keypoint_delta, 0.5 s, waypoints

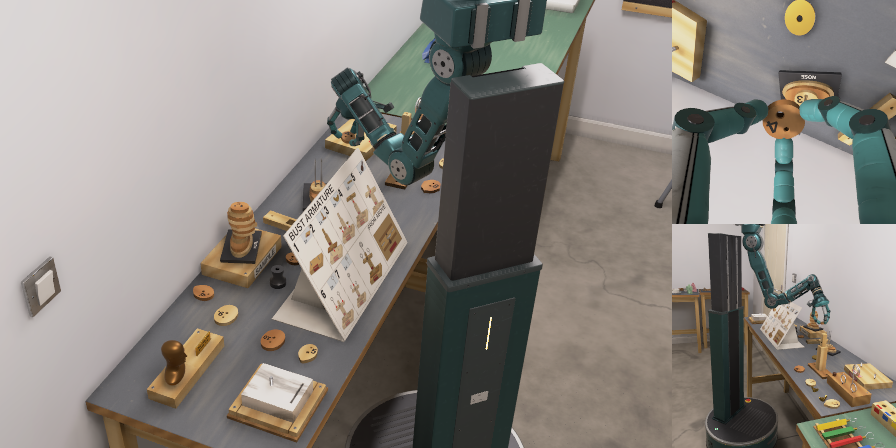R 39 1197 2080, -13 96 24, -55 13 -83, 34, tips 0 -25 151, 22 12 151, -22 13 151. Base. Camera 1409, 0 58 81, 100 0 0

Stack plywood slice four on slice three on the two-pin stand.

R409532526530515428530502465t500509497i489494495m509494496 B500500500
